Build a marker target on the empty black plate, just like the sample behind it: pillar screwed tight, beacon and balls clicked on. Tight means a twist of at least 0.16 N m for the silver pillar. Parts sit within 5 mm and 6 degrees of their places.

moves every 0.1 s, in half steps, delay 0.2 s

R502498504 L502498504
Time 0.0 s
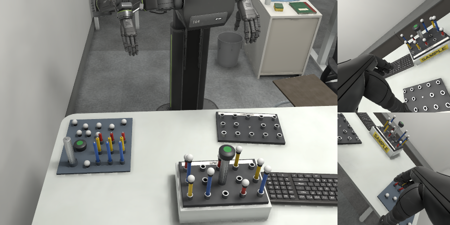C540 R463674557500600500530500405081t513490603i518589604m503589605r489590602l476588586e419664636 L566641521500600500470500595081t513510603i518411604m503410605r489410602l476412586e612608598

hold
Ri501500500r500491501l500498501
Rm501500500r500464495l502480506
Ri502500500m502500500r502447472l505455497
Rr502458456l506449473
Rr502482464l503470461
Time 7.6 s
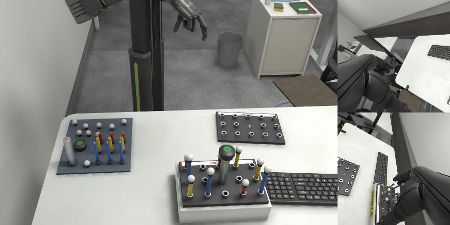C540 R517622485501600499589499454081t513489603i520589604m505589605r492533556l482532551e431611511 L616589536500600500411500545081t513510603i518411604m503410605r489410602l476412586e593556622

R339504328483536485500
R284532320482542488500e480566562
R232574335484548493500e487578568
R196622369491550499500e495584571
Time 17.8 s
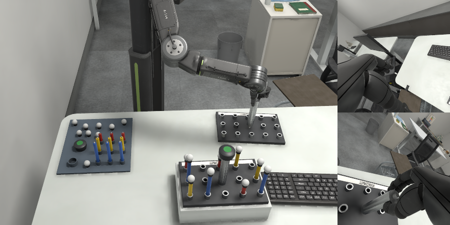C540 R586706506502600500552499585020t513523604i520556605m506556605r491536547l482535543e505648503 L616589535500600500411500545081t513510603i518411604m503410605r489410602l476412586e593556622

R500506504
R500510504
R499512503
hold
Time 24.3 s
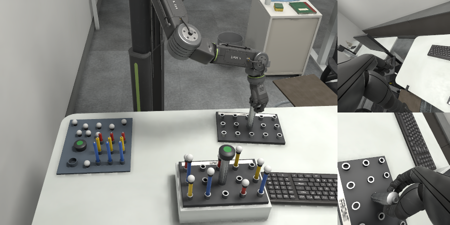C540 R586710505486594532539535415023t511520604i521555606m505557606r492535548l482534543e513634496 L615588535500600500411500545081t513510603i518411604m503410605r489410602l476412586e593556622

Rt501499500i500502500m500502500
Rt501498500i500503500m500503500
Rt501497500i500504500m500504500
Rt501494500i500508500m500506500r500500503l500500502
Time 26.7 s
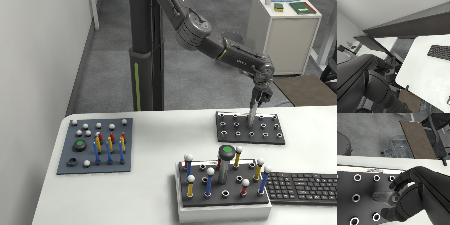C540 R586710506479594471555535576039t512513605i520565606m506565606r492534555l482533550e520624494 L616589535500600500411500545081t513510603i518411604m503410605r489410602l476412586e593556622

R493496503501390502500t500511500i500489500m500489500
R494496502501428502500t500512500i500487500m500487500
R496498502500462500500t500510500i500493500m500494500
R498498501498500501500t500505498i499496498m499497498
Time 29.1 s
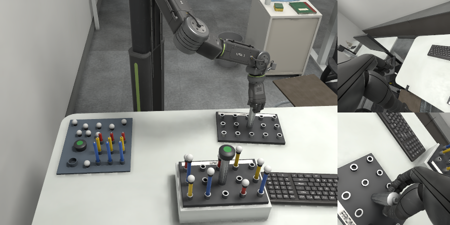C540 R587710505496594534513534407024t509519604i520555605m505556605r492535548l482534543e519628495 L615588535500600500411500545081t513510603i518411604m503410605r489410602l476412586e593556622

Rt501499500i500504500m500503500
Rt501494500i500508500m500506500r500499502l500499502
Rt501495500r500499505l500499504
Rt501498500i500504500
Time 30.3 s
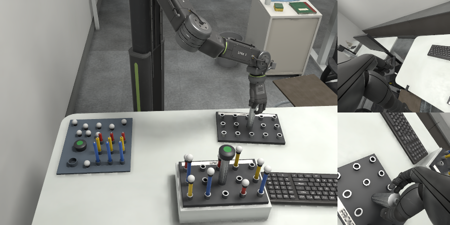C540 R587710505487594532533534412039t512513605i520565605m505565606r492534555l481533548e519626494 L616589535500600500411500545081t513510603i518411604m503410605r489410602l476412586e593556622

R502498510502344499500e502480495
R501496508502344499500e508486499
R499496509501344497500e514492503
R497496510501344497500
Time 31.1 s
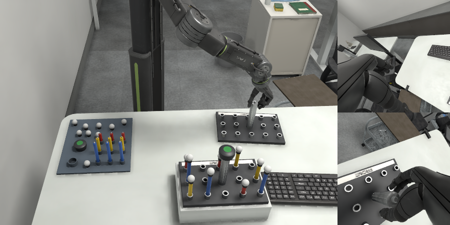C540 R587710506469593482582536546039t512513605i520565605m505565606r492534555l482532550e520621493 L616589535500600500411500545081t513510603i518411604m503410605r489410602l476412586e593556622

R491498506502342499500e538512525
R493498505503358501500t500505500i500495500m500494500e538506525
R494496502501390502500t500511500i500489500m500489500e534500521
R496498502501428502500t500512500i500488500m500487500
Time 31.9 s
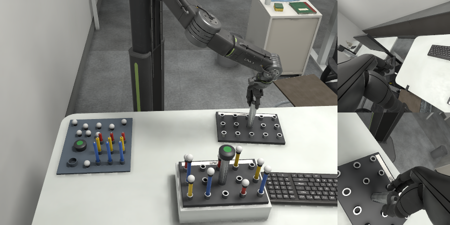C540 R586710507510594468471534589024t513520606i521557606m505557607r492534555l482532550e527624498 L616589536500600500411500545081t513510603i518411604m503410605r489410602l476412586e593556622

R505498502498622501500r500500497l501500498e474496485
R507498501497642499500l501500498
R508498499497654499500r500500498l500500498e472484479
R507498497499658498500r500500498l500500498e475480480
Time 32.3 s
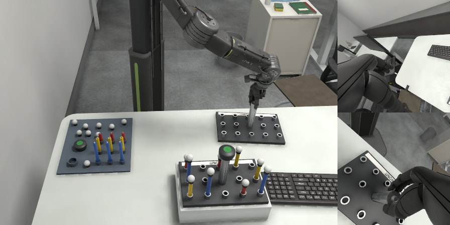C540 R586710506497594466505534594023t512521605i520557605m505557605r492534553l483533548e525624497 L616589535500600500411500545081t513510603i518411604m503410605r489410602l476412586e593556622

R507498495499658498500
R505498496499658498500t503517495r500500498l500500498
R505498496499658498500
R502498495499658498500r500500498l500501499
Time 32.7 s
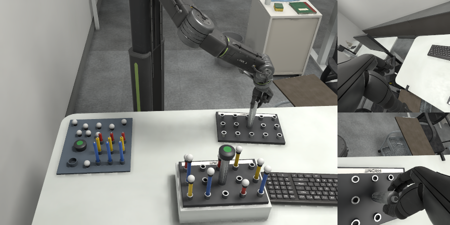C540 R587710506472594479574535557023t512521605i520557605m506557605r492533551l482533546e521622493 L615589535500600500411500545081t513510603i518411604m503410605r489410602l476412586e593556622

R500496496499660498500
R500496496497660499500e502512506
R498496496497660499500i499493498m499491497r500501499l500501499
R498496496497658499500
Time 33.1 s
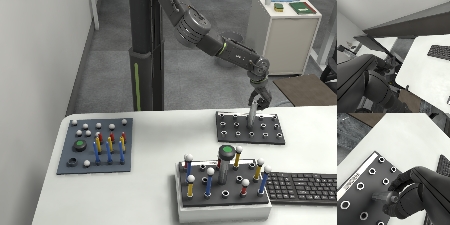C540 R587710506466594508591535479023t512520605i520556605m505557605r492533549l482534544e518621492 L615589535500600500411500545081t513510603i518411604m503410605r489410602l476412586e593556622

R497496497497658499500e521526520
R495496498498644501500t502510497i500496499m500495498
R497496499498612501500t501501500i500499500m501500500e526512517
R498496501498574501500t501499500i500501500m501501500l500500501
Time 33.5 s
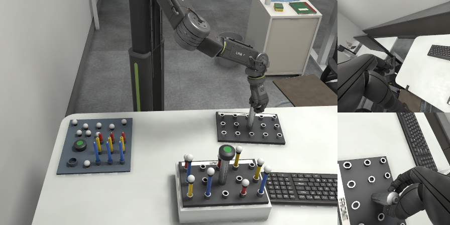C540 R587710505485594531542535416023t511520604i520555605m505556605r492534548l482535543e519624493 L615588535500600500411500545081t513510603i518411604m503410605r489410602l476412586e593556622

Rt502499500i500502500m500502500
Rt502499500i500504500m500503500
R499498503501506502500t501499500i500504500m500503500
Rt501495500i500507500m500507500r500500502l500500501
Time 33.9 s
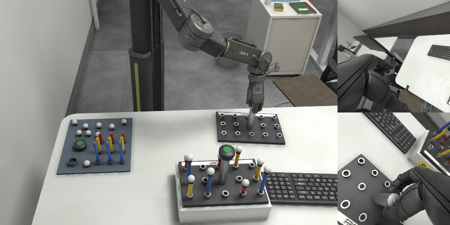C540 R587710505502594534496534406027t510517605i520556605m505558605r492534548l482535544e521626495 L616589535500600500411500545081t513510603i518411604m503410605r489410602l476412586e593556622

Rt502496500r500501504l500500502
Rt501498500r500499504l501499504
R499498503500496500500t501500500m500501500r500500502l500499503
R500498504500466500500r500500502e500490496
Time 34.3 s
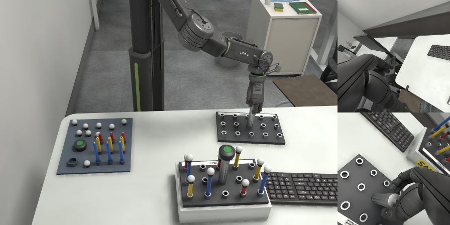C540 R587710505502594534493534406038t512513605i520564605m505565605r492535551l482534545e522626495 L616589535500600500411500545081t513510603i518411604m503410605r489410602l476412586e593556622

R502498504500430500500r500500502l500500501
R504498505500392500500l500500501
R505498507500366500500r500500502l501499502e490478487
R506498509500352500500e488478487
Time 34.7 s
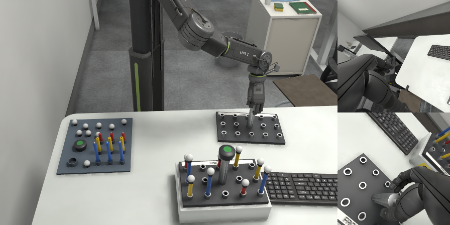C540 R587710505497594534508534406039t512513605i520564605m505565605r492534553l482534548e521625495 L616589535500600500411500545081t513510603i518411604m503410605r489410602l476412586e593556622

R504498509500344500500e494476490
R502498510502342499500e497482493
R502498510502342499500e503482497
R499496509501344497500e506490500
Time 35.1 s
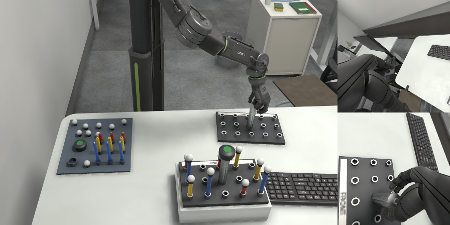C540 R587710506473594522571535439039t513513605i520564605m505565605r492534555l482533550e519621493 L616589535500600500411500545081t513510603i518411604m503410605r489410602l476412586e593556622

R499496509501344497500e513498505
R497498510501342497500e515510511
R497498510502342499500e522520517
R495498509502342499500e525522520
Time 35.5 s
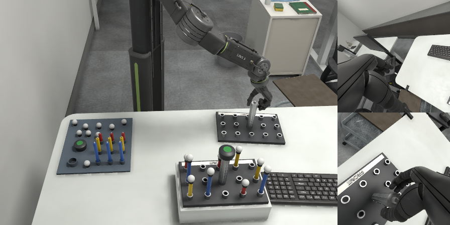C540 R587710506465593494592536516039t513514605i520564605m505565605r492534555l482533550e520619492 L616589535500600500411500545081t513510603i518411604m503410605r489410602l476412586e593556622

R492498507502342499500e531520522
R491496506502340499500e536516524
R491498506502344499500t500503500i500499500m500497500e537514526
R493498505503372501500t500508500i500493500m500492500
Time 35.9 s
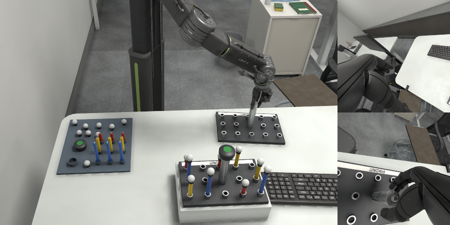C540 R587710506482594469547535581039t513514605i520564605m505565605r492534555l482533550e523622494 L616589535500600500411500545081t513510603i518411604m503410605r489410602l476412586e593556622

R493498503501408502500t500512500i500489500m500488500
R496496502500446500500t500512500i500489500m500488500
R496496502500476500500t500502500i500498501m500499500
R500498500498518501500t500507498i499498499m500497498
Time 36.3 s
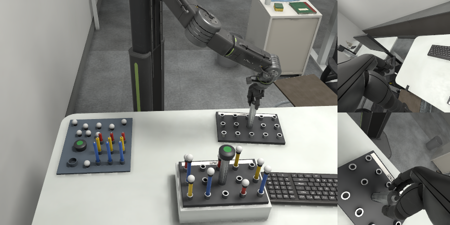C540 R586710506507594467479534592025t513520605i520559605m505558606r492534555l482533550e527623498 L616589535500600500411500545081t513510603i518411604m503410605r489410602l476412586e593556622

R503500501498560501500t501514495i499495497m500494496r500500498l500500498
R505500502498598501500t502519494i499492497m500491496e483496490
R505498502499622498500t502517495m500490496r500500497l501500498
R505498502499634498500t502517495i498491498m500489496l501500498
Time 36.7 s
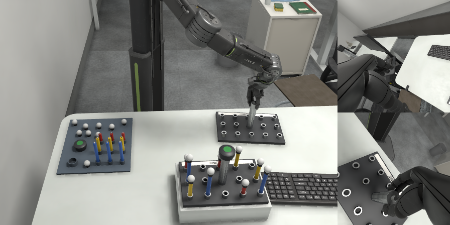C540 R586710506507594466480534592024t512521605i520558605m505558606r492534555l482533549e527624498 L616589535500600500411500545081t513510603i518411604m503410605r489410602l476412586e593556622

R507498501499638498500r499500498e475486482
R506498500499640498500t502518495r499500498l500500498
R506496498499642498500
R506496498499642498500i499492498r500500498l500500498
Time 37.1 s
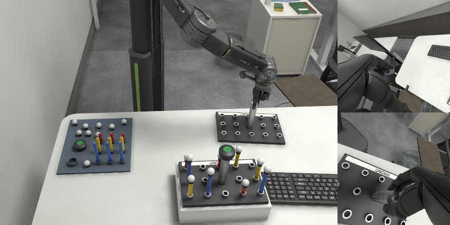C540 R587710506480594471552535578023t512521604i520557605m506557605r492534551l483533547e522622494 L616589535500600500411500545081t513510603i518411604m503410605r489410602l476412586e593556622

R506496498500642500500e493482492
R504498498500642500500t503519494r500501498l500501498
R503496497499642498500
R501496497499644498500e501506502
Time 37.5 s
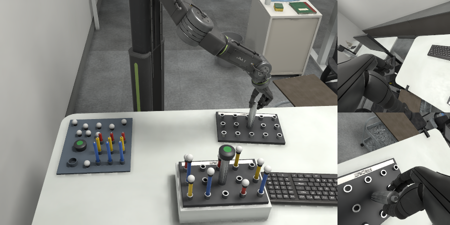C540 R587710506467594490590535527023t512521605i520557605m506557605r492534550l482533545e520620492 L615589535500600500411500545081t513510603i518411604m503410605r489410602l476412586e593556622

R501496497497644499500
R498496496497644499500r500501499l500501499
R498496496498642501500e514520514
R497496499498642501500t506520495m499491497
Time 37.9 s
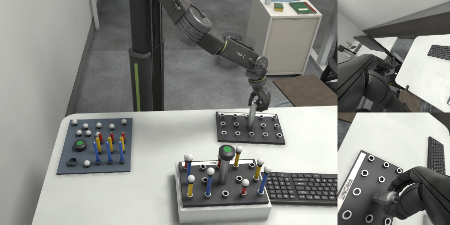C540 R587710506471594520577535447023t510521604i520556605m505556605r492535548l482534543e519621492 L615589535500600500411500545081t513510603i518411604m503410605r489410602l476412586e593556622

R497496499498640501500t505516496i499495499m499492498r500501499
R498496501498616501500t502506499i500498500m500497499r500501500e520518518
R498498501500584500500t501500500i500501500m501501500r500499500
R501498502500550500500t501499500i500501500m501502500
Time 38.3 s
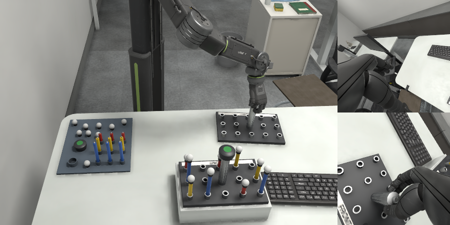C540 R586710505494594533518534408023t510520605i520556605m504556605r492536547l482535543e521624495 L615588535500600500411500545081t513510603i518411604m503410605r489410602l476412586e593556622

Rt502499500i500502500m501502500
Rt501499500i500503500m500502500
Rt501496500i500506500m500505500r500500501l500499501
Rt502495499i500506500m500506499r500500503l501498502
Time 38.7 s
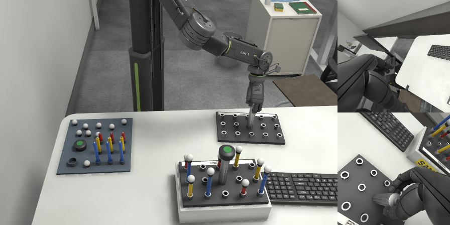C540 R587710505504594534491534406027t510518605i520557605m505559606r492535547l482535543e523625495 L616589535500600500411500545081t513510603i518411604m503410605r489410602l476412586e593556622

Rt502496500m500505500r500499503l500499504
Ri500503500m500502500r500499505
R499498503500496500500t501500500l500500502
R501498502500470500500r500500503l500500503
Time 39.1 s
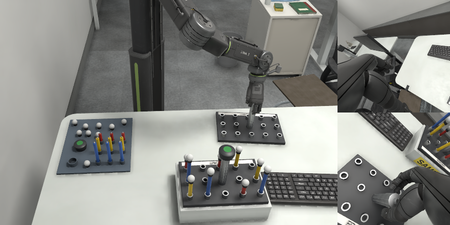C540 R587710505504594534490534406038t512514604i520563605m505565605r492534550l482533545e523625495 L616589535500600500411500545081t513510603i518411604m503410605r489410602l476412586e593556622

R503498501500436500500r500500502
R503496503500402500500r500500502e491482489
R504496505500380500500l501500501
R505496507500366500500l501500501
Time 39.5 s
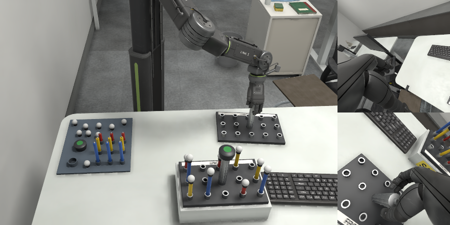C540 R587710505499594534503534406039t512514604i520565605m505565605r492534554l482533549e522625495 L616589535500600500411500545081t513510603i518411604m503410605r489410602l476412586e593556622

R504498509500362500500e491478489
R504498509500360500500e499478492
R502498510500358500500e502480495
R501498508500358500500e504488498
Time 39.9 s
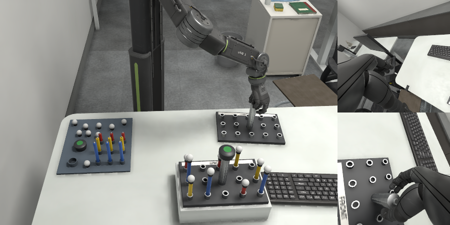C540 R587710506476594526563535430039t512514604i520565605m505565605r492534555l482533550e520621493 L616589535500600500411500545081t513510603i518411604m503410605r489410602l476412586e593556622

R499498509502358499500e510492503
R499496509501358497500
R497496510501358497500
R497496510501358497500
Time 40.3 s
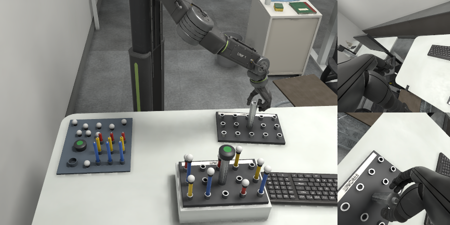C540 R587710506464593501593536496039t512514604i520565605m505565605r492534555l482533550e520619492 L616589535500600500411500545081t513510603i518411604m503410605r489410602l476412586e593556622

R495498509502358499500
R492498507502358499500
R492498507502358499500e531516522
R491498506502358499500e535510522
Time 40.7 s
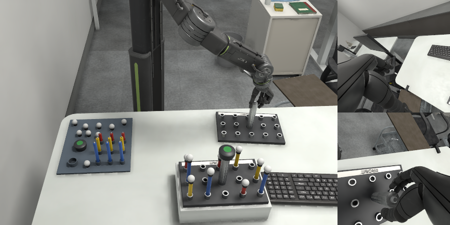C540 R587710506476594474562535570039t512514604i520565605m505565605r492534555l482533550e522622494 L616589535500600500411500545081t513510603i518411604m503410605r489410602l476412586e593556622

R491498504500360500500t500502500i500498500m500498500
R493498503500384500500t500508500i500493500m500492500
R494498502500416500500t500512500i500489500m500488500
R496498502500452500500t500511500i500489500m500488500
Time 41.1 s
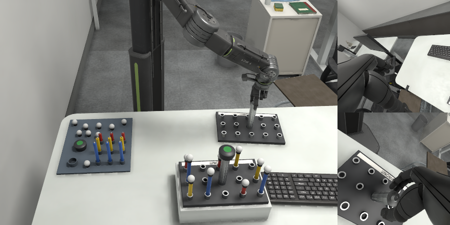C540 R587710506499594466504534594038t512514604i520565605m505565605r492534555l482533550e526623496 L616589535500600500411500545081t513510603i518411604m503410605r489410602l476412586e593556622

R496498502498480501500t500502500i500497500m500499499
R500498500498522501500t500506498i499498499m500497498
R503500501498562501500t501513496i499495498m500494497r500500498l500500498
R505498502500598500500t502518495i499492498m499491497e487496490
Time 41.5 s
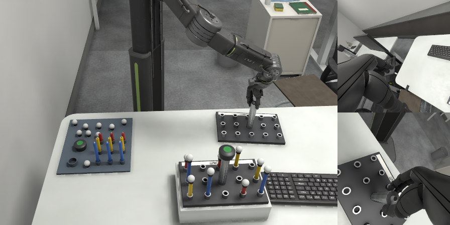C540 R586710507511594468470534589025t512520605i521558606m505557606r492534555l482533550e528623498 L616588536500600500411500545081t513510603i518411604m503410605r489410602l476412586e593556622

R505498502500622500500r500500497
R507498501500634500500t503518495i498491498m499489496l501500498
R507498501499640498500r500500498
R506498500497642499500r500500498l500500498e482480483
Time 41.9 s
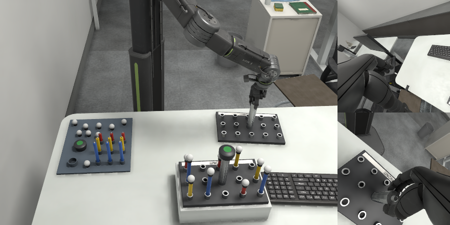C540 R587710506496594466511534593023t512522604i521557605m505557605r492534553l482533548e526623496 L616589535500600500411500545081t513510603i518411604m503410605r489410602l476412586e593556622

R506498498499644498500
R506498498499644498500t502518495m500491497r500500498l500500498
R504498498499644498500
R503498497499642498500r500500498l500501498e498490496
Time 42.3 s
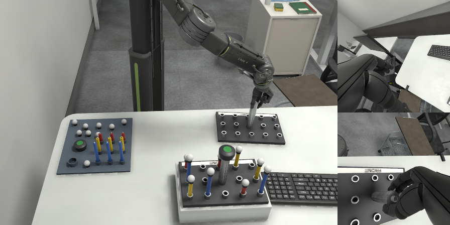C540 R587710506472594478573535558023t513521604i520557605m504556605r492533551l482533546e522620493 L615589535500600500411500545081t513510603i518411604m503410605r489410602l476412586e593556622

R503498497499644498500
R501498497499644498500
R500498496499644498500i499493498m501492497r500501499l500501499e505514507
R498498496498644501500
